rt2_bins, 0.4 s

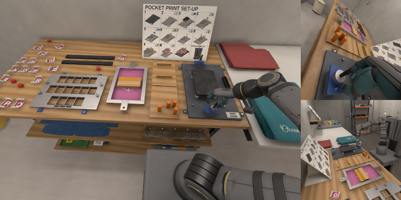R 355 -108 59, 0 0 -100, 59 81 0, 24, tips 13 21 104, 17 58 105, 3 58 105. Base. Head 3 54. Camera 12 162 543, 58 3 -81, 5 -100 0

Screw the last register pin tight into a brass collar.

0 123 130 129 128 128 128 177 128 128 128 128 128 128 128 128 128 128 128 128 128 128
